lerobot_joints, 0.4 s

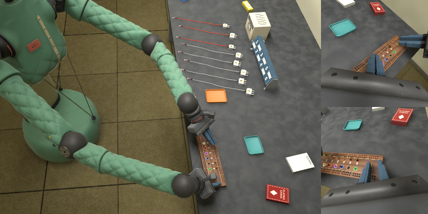R joints 67 12 -25 40 -114 68 -51, 1170 -170 831, 45 62 -64, 81 -59 0, 20. L joints 68 14 -57 71 -146 65 33, 1087 -30 868, 72 -19 -67, -26 -97 0, 2. Torso joints 523. Camera 1191 -701 2075, -27 49 -83, 88 48 1
{"right_j1.pos": 67.0, "right_j2.pos": 12.0, "right_j3.pos": -25.4, "right_j4.pos": 40.4, "right_j5.pos": -113.9, "right_j6.pos": 68.1, "right_j7.pos": -50.8, "right_grip.pos": 18, "left_j1.pos": 67.6, "left_j2.pos": 13.6, "left_j3.pos": -56.7, "left_j4.pos": 71.4, "left_j5.pos": -146.4, "left_j6.pos": 65.2, "left_j7.pos": 33.4, "left_grip.pos": 2, "t1.pos": 523.5}

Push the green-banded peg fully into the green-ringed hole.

{"right_j1.pos": 67.0, "right_j2.pos": 11.8, "right_j3.pos": -25.6, "right_j4.pos": 39.8, "right_j5.pos": -114.1, "right_j6.pos": 68.1, "right_j7.pos": -51.0, "right_grip.pos": 18, "left_j1.pos": 70.5, "left_j2.pos": 9.6, "left_j3.pos": -56.9, "left_j4.pos": 66.5, "left_j5.pos": -146.3, "left_j6.pos": 65.4, "left_j7.pos": 33.1, "left_grip.pos": 0, "t1.pos": 523.0}
